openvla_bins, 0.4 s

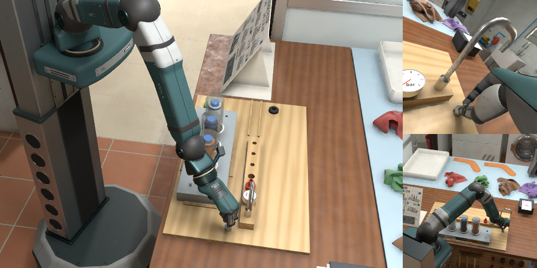R 73 236 1312, 12 75 65, 57 49 -66, 0, tips 15 36 124, 16 53 126, 6 43 69. Base. Camera 1096, 3 -75 -66

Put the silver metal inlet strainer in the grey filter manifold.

120 83 96 128 129 129 1 128 125 129 128 131 130 128 129 125 128 128 128
